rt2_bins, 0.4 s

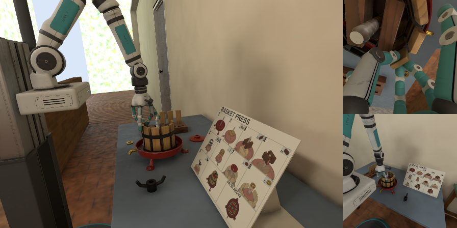R 415 64 173, 1 -1 -100, -81 58 -1, 10, tips 0 -13 146, 89 -29 145, 7 11 146, -8 11 146, -96 -31 143. Base. Camera 355 -943 470, 19 95 -26, 97 -21 -7

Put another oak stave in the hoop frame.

0 127 128 128 128 128 128 232 128 125 128 130 128 127 130 131 128 126 131 128 128 127 127 128 128 128
